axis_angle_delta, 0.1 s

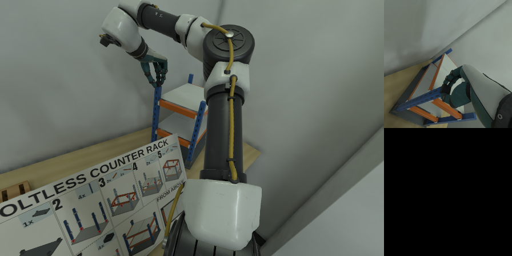R 360 -667 358, -27 -20 -94, -15 -96 25, 22, tips 15 28 124, 24 65 125, 6 65 125, -10 41 59, -21 38 54. Base. Head -76 29. Camera 113 -93 555, 10 -84 -53, -95 -24 19

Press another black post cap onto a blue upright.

position: -0.3 -0.2 -0.1; rotation: 0.44 -0.88 -0.19 1.6; gripper: 0.7; thumb: 0.2 2.0 -0.7; index: -0.2 -0.9 -0.3; middle: 0.1 -0.8 -0.3; ring: 0.0 -0.1 0.0; little: 0.1 0.0 0.0
base: 0.0 0.0 0.0
